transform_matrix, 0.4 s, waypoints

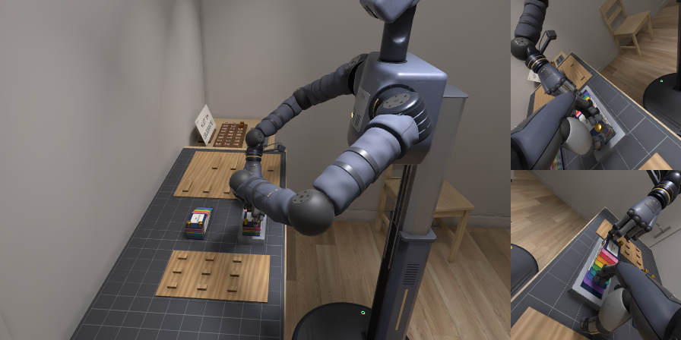R 425 -121 54, 1 2 -100, 4 100 2, 68, tips 15 5 124, 24 88 125, 6 88 125, -10 41 66, -22 39 59. L 414 74 91, 0 0 -100, 24 97 0, 21, tips 15 -29 124, 24 -65 125, 7 -65 125, -10 -40 66, -21 -39 59. Base. Camera 390 1066 802, 3 -88 -47, -100 -3 0
right matrix: -0.999 0.044 0.008 0.425 0.044 0.999 0.016 -0.121 -0.007 0.017 -1.000 0.054; gripper: 0.068; thumb: 0.015 0.005 0.124; index: 0.024 0.088 0.125; middle: 0.006 0.088 0.125; ring: -0.010 0.041 0.066; little: -0.022 0.039 0.059
left matrix: -0.970 0.243 0.002 0.414 0.243 0.970 -0.001 0.074 -0.003 -0.001 -1.000 0.091; gripper: 0.021; thumb: 0.015 -0.029 0.124; index: 0.024 -0.065 0.125; middle: 0.007 -0.065 0.125; ring: -0.010 -0.040 0.066; little: -0.021 -0.039 0.059
base: 0.000 0.000 0.000

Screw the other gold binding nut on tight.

right matrix: -0.999 0.044 -0.002 0.424 0.044 0.999 -0.001 -0.123 0.002 -0.001 -1.000 0.048; gripper: 0.069; middle: 0.007 0.090 0.127; little: -0.021 0.040 0.059
left matrix: -0.969 0.249 0.001 0.415 0.249 0.969 0.000 0.074 -0.001 0.000 -1.000 0.091; gripper: 0.012; thumb: 0.015 -0.033 0.124; index: 0.024 -0.061 0.125; middle: 0.007 -0.059 0.125
